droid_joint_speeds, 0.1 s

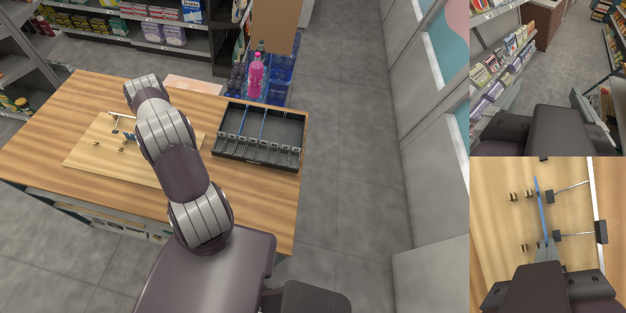R joints 47 58 31 56 35 26 -78, 461 -540 912, 34 1 -94, 1 -100 0, 3. L joints 64 -12 46 128 -63 -50 18, 338 411 1183, 85 18 -50, 21 -98 0, 94. Torso joints 850. Base. Head -75 58. Camera -41 -68 1712, 13 -51 -85, -97 -26 0

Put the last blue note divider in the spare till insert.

[-0.01, -0.14, 0.00, 0.10, -0.05, 0.03, 0.07, 1.00, 0.01, 0.00, 0.00, 0.00, -0.01, 0.00, 0.00, 0.00, 0.000, 0.000, 0.000, 0.00, 0.00, 0.00]
